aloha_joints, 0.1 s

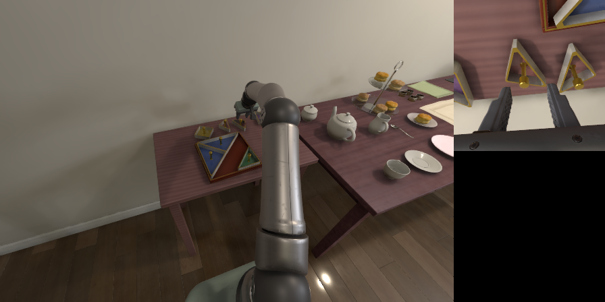R joints 26 55 12 58 -1 42 -19, 780 -233 98, 46 -1 -89, 3 100 1, 42. Torso joints 435. Camera 10 123 669, 67 -23 -70, -33 -94 0
[0.446, 0.952, 0.206, 1.014, -0.016, 0.732, -0.325, 0.38, 0.435]

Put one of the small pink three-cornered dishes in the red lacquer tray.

[0.390, 1.067, 0.149, 0.813, -0.025, 0.791, -0.224, 0.38, 0.435]
